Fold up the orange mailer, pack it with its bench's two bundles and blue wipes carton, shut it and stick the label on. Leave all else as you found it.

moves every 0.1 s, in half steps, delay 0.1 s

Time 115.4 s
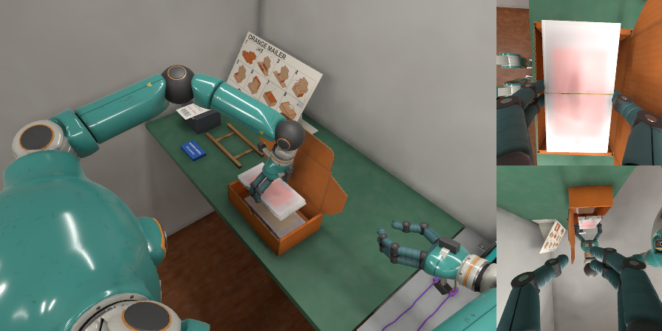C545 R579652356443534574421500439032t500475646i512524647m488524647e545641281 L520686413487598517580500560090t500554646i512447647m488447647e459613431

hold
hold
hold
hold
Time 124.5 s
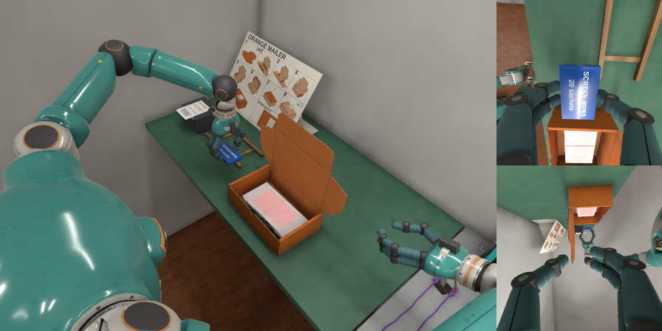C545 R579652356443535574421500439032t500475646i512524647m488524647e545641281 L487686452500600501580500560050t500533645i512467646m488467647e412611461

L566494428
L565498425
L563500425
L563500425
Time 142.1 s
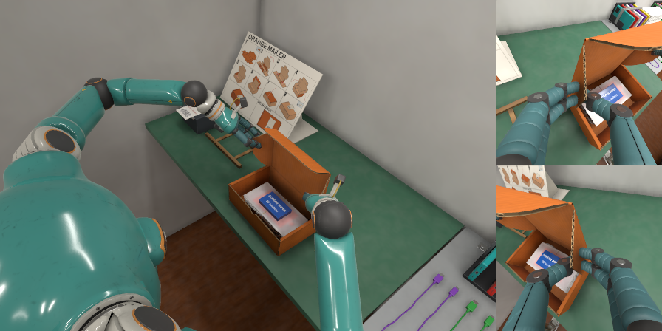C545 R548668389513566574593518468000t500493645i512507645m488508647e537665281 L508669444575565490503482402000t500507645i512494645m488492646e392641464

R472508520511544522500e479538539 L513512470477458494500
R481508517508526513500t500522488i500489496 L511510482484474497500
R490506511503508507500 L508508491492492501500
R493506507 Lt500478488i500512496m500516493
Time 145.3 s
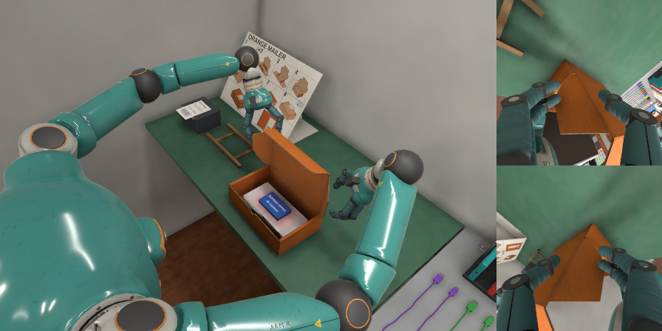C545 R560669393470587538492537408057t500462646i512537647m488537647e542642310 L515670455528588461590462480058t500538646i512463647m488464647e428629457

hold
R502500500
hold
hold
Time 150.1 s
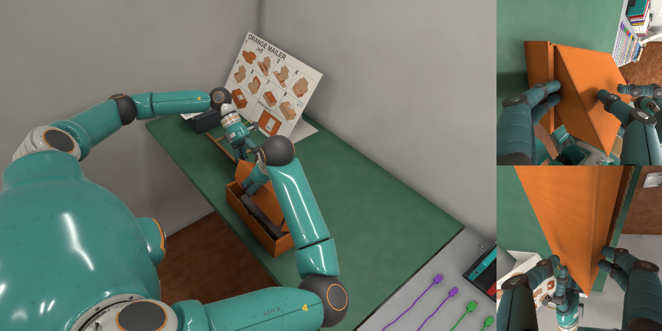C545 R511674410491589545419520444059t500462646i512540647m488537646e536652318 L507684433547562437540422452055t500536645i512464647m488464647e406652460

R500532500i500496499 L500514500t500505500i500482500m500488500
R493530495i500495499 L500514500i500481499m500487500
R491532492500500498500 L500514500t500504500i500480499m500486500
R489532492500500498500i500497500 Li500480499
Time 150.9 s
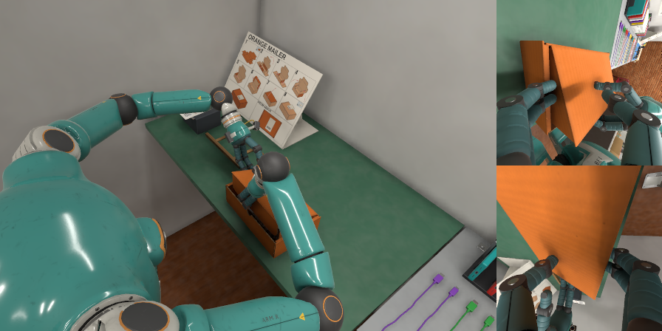C545 R509684408491589545419520444063t500460645i512540647m488539647e535659315 L508683432547562437540422452068t500543645i512458646m488458646e406652460

hold
hold
hold
R493510495t500505500i500498500m500498500 L495514505
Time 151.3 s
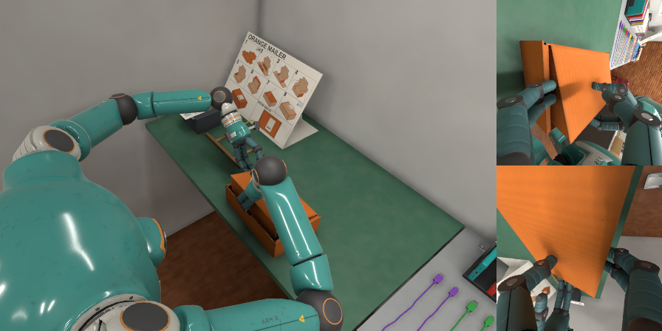C545 R508685408492588546420522444064t500458645i512540647m488538647e535660314 L508683432547562437540422452069t500543645i512458646m488457646e406651460

R487510490t500500501i500501500m500500501 L495510507
R484510487t500499500i500502500m500502500 L492508509m500490500
R482512487495500505500i500503500 L492504511m500492500
R482516489t500502500i500505501m500503500 L487494516i500485499
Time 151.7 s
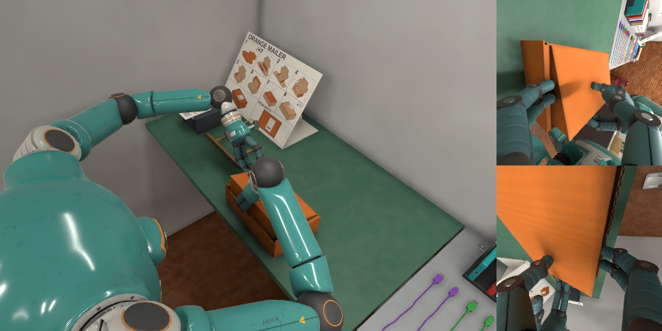C545 R506686406492588546420521444070t500451645i512537646m488539647e535660314 L507682433547562437540422453072t500543645i512454646m488454647e406651460

R484522489495498505500t500505500i500507501m500502500 L485486520i500490500m500497500
R485528490495498505500t500496500i500517501m500511500 L486474522i500509501m500504500
R484534489493500507500t500502501i500517501m500506500 L486472524i500514501m500508500
R484540489493500507500t500497501i500527501m500510500 L484472524i500513500
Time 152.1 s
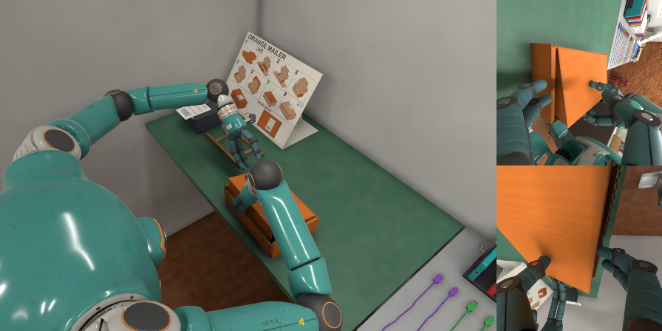C545 R504687405489589544419518444075t500447645i512533645m488545647e535661313 L504678437546562437541422453077t500543645i512447647m488452647e404649461

R485544490i500531501 L486476522m500505500
R487542490495500503500t500498500i500536500 L494486513
Ri500542500 L499496506
Ri500547500 Li500501500
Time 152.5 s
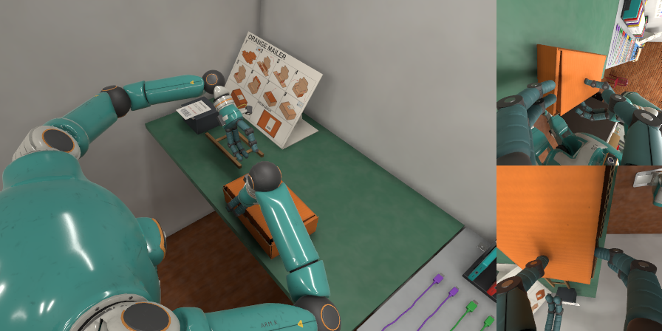C545 R502688404486589543418515444079t500445646i512529642m488552647e534662313 L501674440546562437541422453069t500543645i512457646m488457647e402646462

R495538495i500549498 L502500502
Ri500551497
Rt500498500i500551496
Rt500497500i500552495
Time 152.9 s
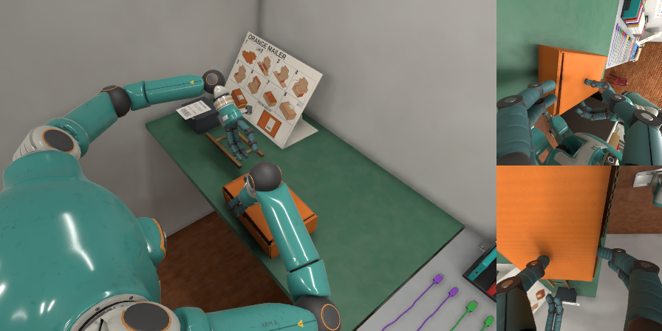C545 R503688404487589543419515444081t500446645i512534643m488552647e534662313 L501674440546562437541422453069t500543645i512457646m488458647e402646462

Rt500497500i500548493 L501500504
Rt500496500i500548492
Rt500495500i500549492
Rt500494500i500549491
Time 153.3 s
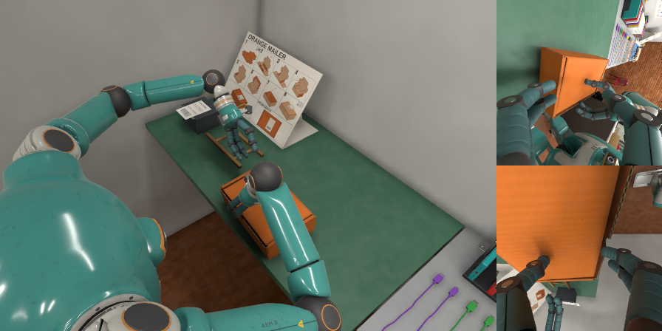C545 R503688404487589543419515444083t500446645i512540644m488552647e534662313 L502674440546562437541422453069t500543645i512457646m488458647e402646462

Rt500493500i500549491
Rt500492500
Ri500550490
hold
Rt500494499
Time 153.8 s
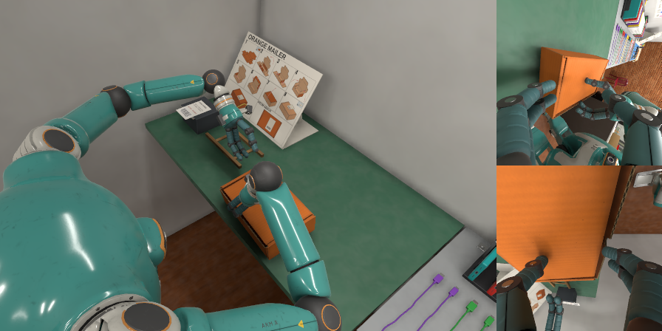C545 R503688404487589544419515444087t500443646i512541644m488552647e534662312 L502674440546562437541422453069t500543645i512457646m488458647e402646462

Ri500550489
hold
Ri500550489
Rt500496499i500550489
hold
Ri500550489
Rt500497500
hold
hold
Rt500497500
hold
hold
Rt500498500
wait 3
Ri500550489
Rt500498501
Rt500499501
hold
hold
R492536497493498505500t500499500
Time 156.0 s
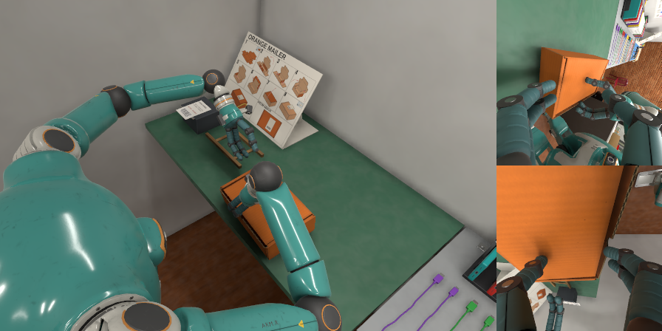C545 R503688404487589544419516444088t500443646i512543643m488552647e534662312 L502674440546562437541422453069t500543645i512457646m488458647e402646462

R500530500493500507500
R504526503493500507500i500550488
R506522503495500507500i500549487
R506520503493500507500t500496499i500544487
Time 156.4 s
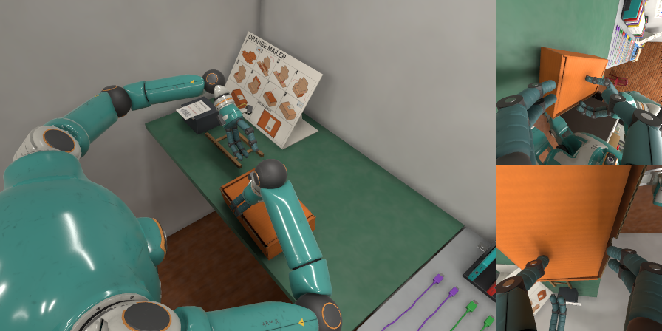C545 R505688405485589543418513444090t500445646i512550644m488552647e534661313 L502674441546562437541422453069t500543645i512457646m488458647e402646462

R507512505494500509500i500529489
R515500510494500509500t500502500i500485507
R515498510492500511500t500504500i500471510
R511496508492500515500i500469510
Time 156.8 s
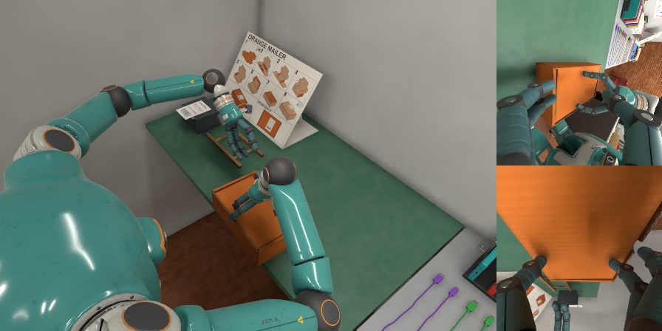C545 R507689406479590538418505443110t500442646i512585637m488553647e534661315 L502674441546562437541422453069t500543645i512457646m488458647e402646462

R507498505489500516500t500502500i500479505
R505500505487500518500
R505500505489500518500t500501500
R502504502492500511500
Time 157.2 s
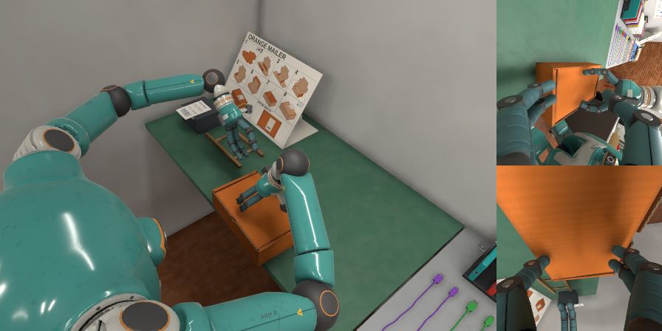C545 R509687408469590531418491444090t500447645i512555647m488553647e534659319 L502674441546562437541422453069t500543645i512457646m488458647e402646462

hold
Rt500498500
Rt500497500
hold
R498512500500500500500
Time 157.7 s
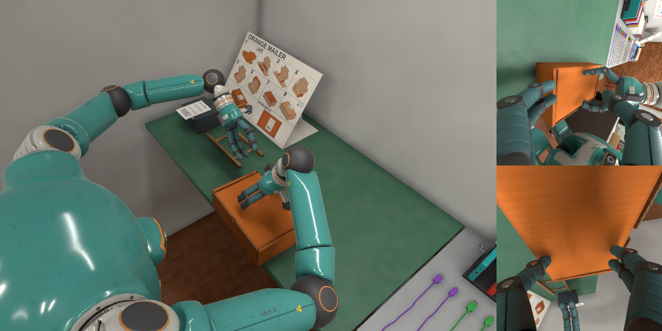C545 R509687408465589529418487444088t500448645i512553647m488553647e533658320 L502674441546562437541422453069t500543645i512457646m488458647e402646462

R498516500503500496500t500496500
R498518498503500492500
R502520500503498494500
R516518513500496498500t500495500
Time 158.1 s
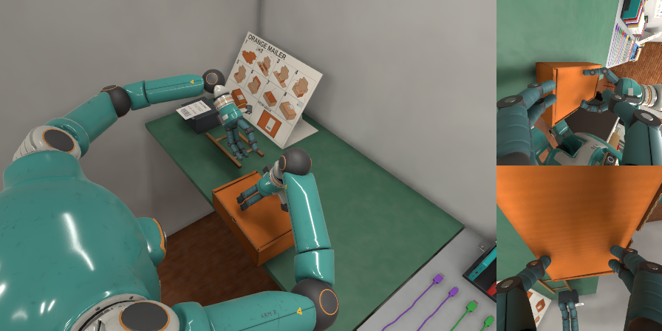C545 R509688408469590532418492444088t500448645i512553647m488553647e534659318 L502674440546562437541422453069t500543645i512457646m488458647e402646462

R531516523498494502500
R538516528497494504500t500492500
R538516530497494504500
R538506530498494500500t500499500
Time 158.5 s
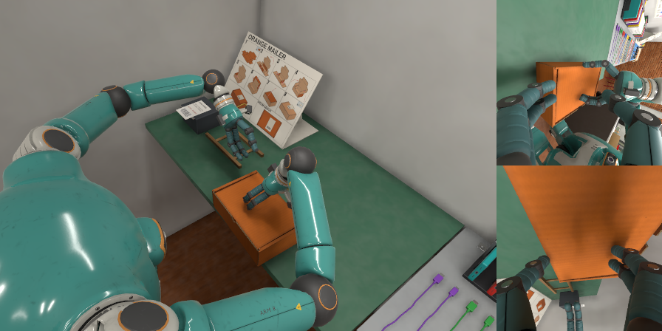C545 R514689412469590532420493441094t500445645i512558646m488553647e533657321 L502674441546562437541422453069t500543645i512457646m488458647e402646462

R534504528500494498500t500502500i500491501
R521504518t500503500i500489501
Ri500488501
Ri500487501
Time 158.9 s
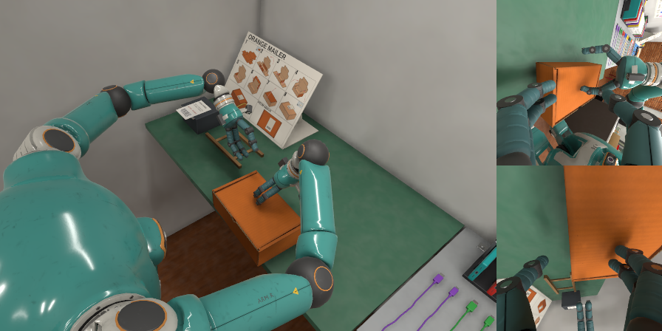C545 R521689417467590529422492438095t500445645i512560646m488553647e532653327 L502674441546562437541422453069t500543645i512457646m488458647e402646462

Ri500487501
R500500498501500496500t500499501i500492502
R484476483498502488500t500504501m500497500e508500489
R465452466496506477500t500505500i500494501m500496500 Le500492502
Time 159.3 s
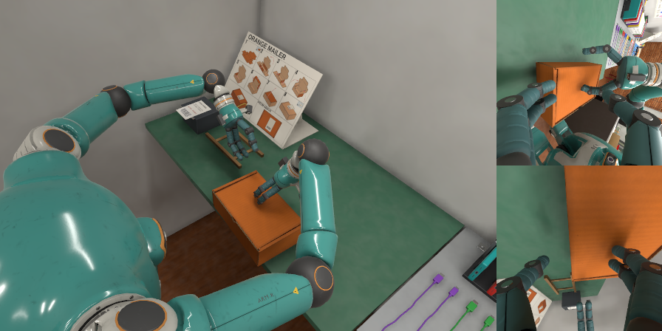C545 R521689417468590529422492438092t500445645i512556646m488553647e532653327 L502674441546562437541422453069t500543645i512457646m488458647e402646462

R445454449492512464500t500503500i500499500m500498500
R433472437489514456500t500498500i500502500m500502500
R429494436490514452500t500495500i500504500m500505500e507470507
R432502444494512450500i500504500e504446523
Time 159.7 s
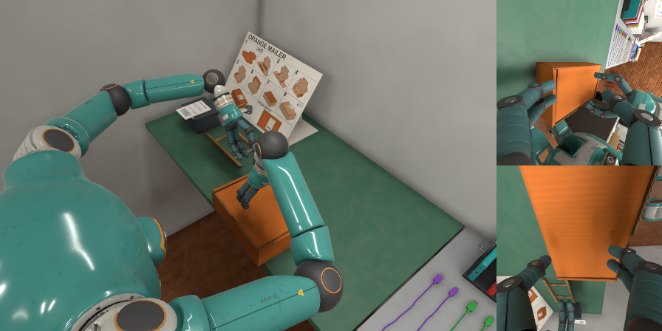C545 R508681404498597524417512445087t500448646i512552647m488551647e535650324 L502674441546562437541422453069t500543645i512457646m488458647e402645463

R437518453498510449500e494438538
R445532463503508454500e482446548 L500500500
R471548481502506472500t500499500e486460536
R498554498500502488500e493484515
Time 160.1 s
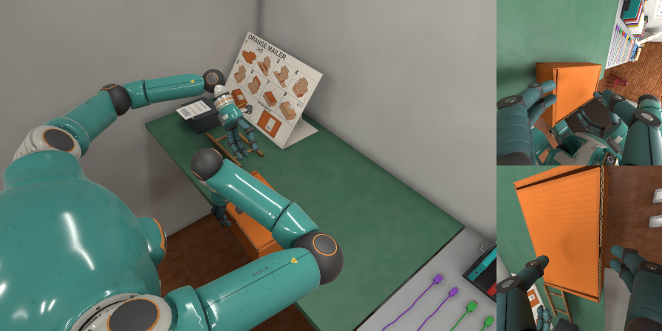C545 R497684395532592524422539451093t500445646i512555647m488555647e533638331 L502674441546562437541422453069t500543645i512457646m488458647e402645463

R516534511
R524516516
R528506517500498502500
R527502519500496500500
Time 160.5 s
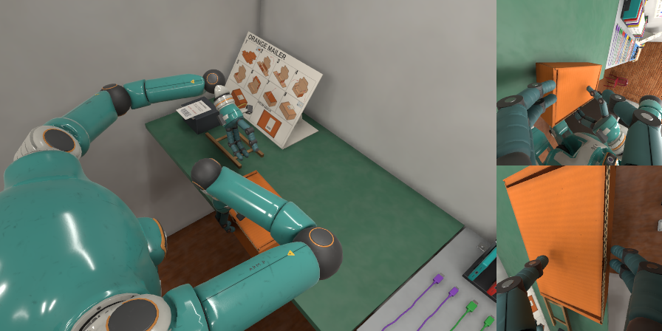C545 R500693397537590523424544451094t500444646i512555647m488555647e533637332 L502674441546562437541422453069t500543645i512457646m488458647e402645463

R529500519500494500500
R527500519500494500500
R528500517500494500500i500499500
R527500519m500498500
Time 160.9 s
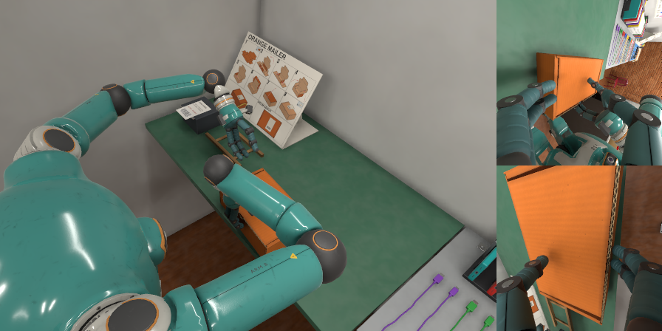C545 R506693400536590524426543448095t500444646i512556647m488556647e534636331 L502674441546562437541422453069t500543645i512457646m488458647e402645463

R529502519502496500500i500498500
R525502518502494500500
R516500511
R506500503i500498500
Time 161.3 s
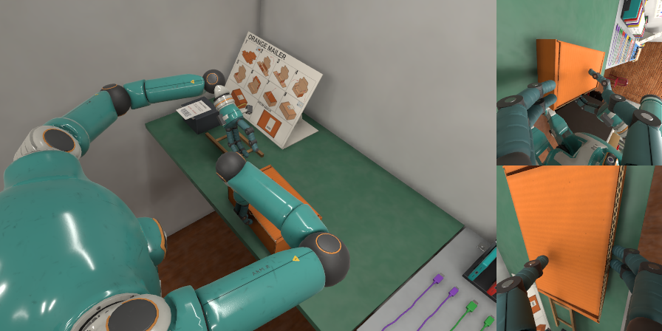C545 R512693405535590526428543446094t500444646i512556647m488555647e535636329 L502674441546562437541422453069t500543645i512457646m488458647e402645463

Rm500500499
Rm500501500
Ri500498500m500501500
hold
hold
R498502500
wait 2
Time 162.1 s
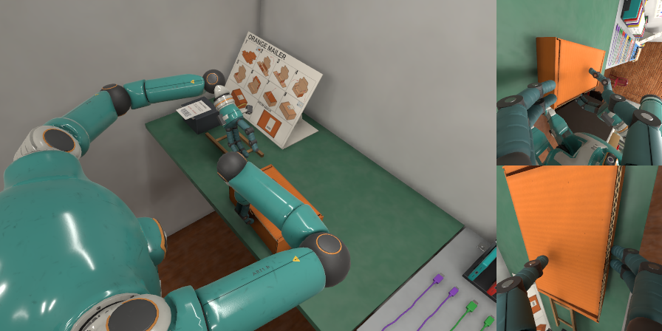C545 R512693405535590526428544446094t500444646i512555646m488556646e535636329 L502674441546562437541422453069t500543645i512457646m488458647e402645463

Ri500501500
hold
R492490497 L483496518
R482474489 L452486547
R486450486500500502500t500502500i500498500m500498500 L428480567
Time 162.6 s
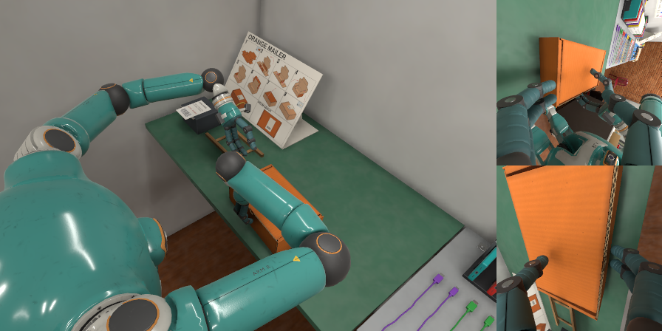C545 R511691404535590527428544446094t500444646i512555647m488556646e535635329 L499673444546562437541422453069t500543645i512457646m488458647e401645463

R504428490503498509500t500506500i500495500m500495500 L422480570
R530432493507496519500t500504499i500495500m500495500 L423480573
R556462491513494534500i500496500m500495500e538492417 L426480571
R573486487515494545500t500507500i500495500m500494500 L424482571502496502500t500498500i500502500m500502500
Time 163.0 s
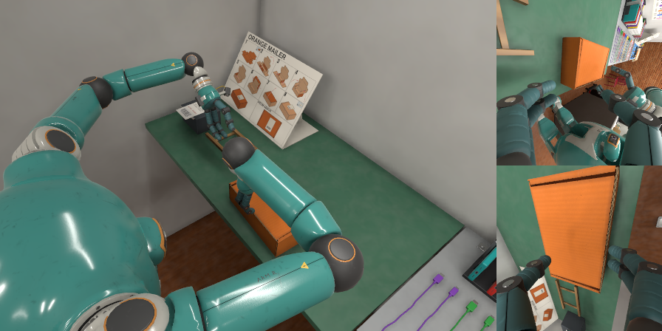C545 R513678402524592531425538446085t500449645i512551646m488551646e539629324 L482669460547562437541422453069t500543645i512457646m488458647e389640464

R577496486517494547500t500502500i500495500m500494500 L423484573502488502500t500494500i500505500m500505500
R575498486519494546500t500509500i500495500m500495500 L424492571503476505500t500498500i500501500m500501500
R573500486519494546500t500508500i500495500m500495500 L429504565507458507500t500491499i500507499m500507499
R573500486519494546500t500508500i500488500m500488500 L436512557509446509500t500498500i500503500m500503500
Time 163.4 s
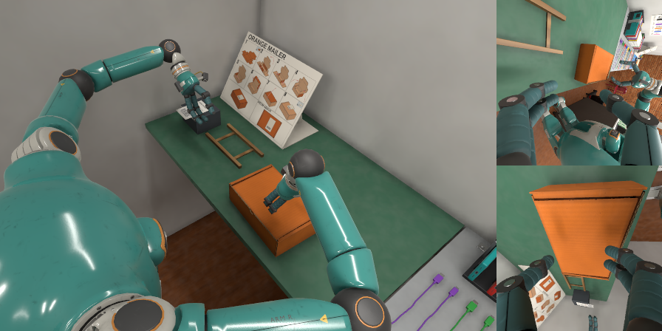C545 R529677399490590543418517446073t500455645i512545646m488545646e545634302 L465666476554565446550424458062t500540645i512460646m488460647e377634463

R575502486519492546500t500507500 L444518548508442511500t500494500i500505500m500505500
R556502489515494535500t500504500i500495500m500495500 L455520541508440511500t500489498i500509499m500509499
R525502496508498515500t500501500 L459522538511440510500t500497500i500502500m500502500
Rt500506499i500495499m500495499 L460522536511440510500t500492498i500507499m500507499
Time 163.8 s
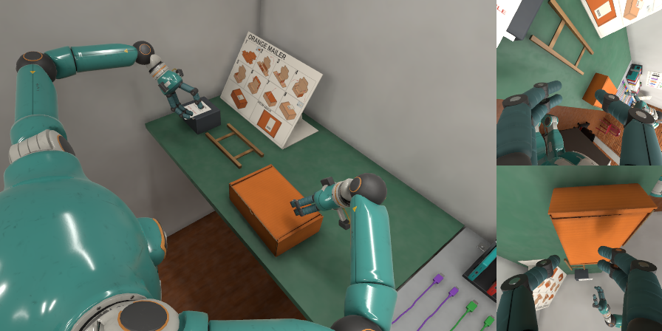C545 R542676397464578552417500444056t500462645i512536646m488535646e545642295 L455670487565572474568430477049t500532645i512466646m488467646e358618456

Rt500502500i500498500m500498500 L460522536508440511500t500503501i500501501m500500501e504394462
Rt500506500i500495500m500495500 L461524538508438511500t500501501i500500501
Rt500499501i500501501m500501501 L463522539511438510500t500496500i500502500m500503500
R500500500t500499500 L462524536511438510500t500498500i500503500m500503500
